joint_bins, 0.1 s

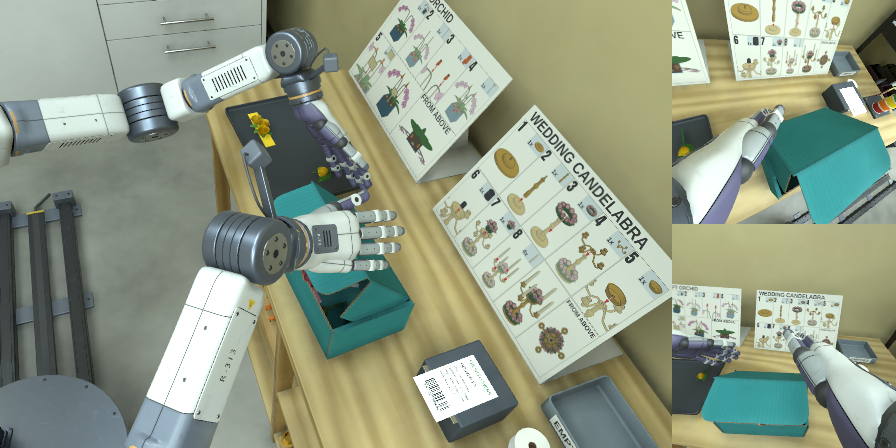R joints 94 29 -69 92 71 -66 73, 628 15 1101, 2 57 -82, 100 4 6, 30, tips 56 104 75, 27 143 97, 4 153 102, -18 144 98, -40 123 85. L joints 67 31 -27 72 75 -97 57, 650 189 1018, -28 -75 -60, -87 -7 49, 30, tips 55 -104 74, 26 -143 97, 4 -153 102, -18 -145 97, -40 -122 87. Torso joints 594. Base. Camera 513 -462 1718, 17 61 -77, 98 -13 11

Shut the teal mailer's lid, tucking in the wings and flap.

131 121 123 125 124 124 123 80 128 128 128 128 128 128 128 128 128 128 128 128 128 128 128 138 121 121 110 126 121 112 79 128 128 128 128 128 128 128 128 128 128 128 128 128 128 128 128 128 128 128
